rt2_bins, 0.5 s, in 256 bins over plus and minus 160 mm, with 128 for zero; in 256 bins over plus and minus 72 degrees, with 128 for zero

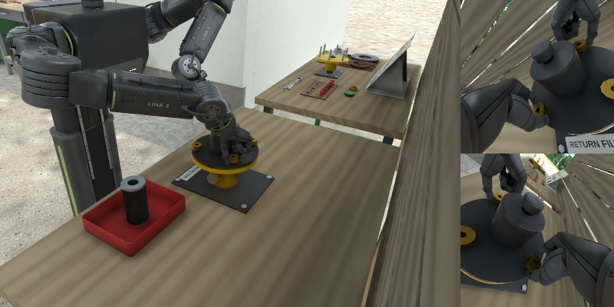R 567 -55 135, -1 -2 -100, 32 95 -2, 11, tips 13 24 104, 13 58 106, 5 37 60, -8 34 53, -18 33 48. L 451 59 135, 0 0 -100, -92 -40 0, 11, tips 15 -23 104, 13 -57 105, 6 -37 60, -9 -34 54, -18 -33 48. Base. Camera 906 -682 572, -42 75 -51, 86 51 4

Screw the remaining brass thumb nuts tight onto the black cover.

0 128 129 128 128 128 40 255 128 129 127 128 126 126 128 128 125 128 128 126 128 128 126 128 130 127 128 128 39 255 128 127 128 128 130 128 128 128 125 128 128 127 127 128 126 128 128 128
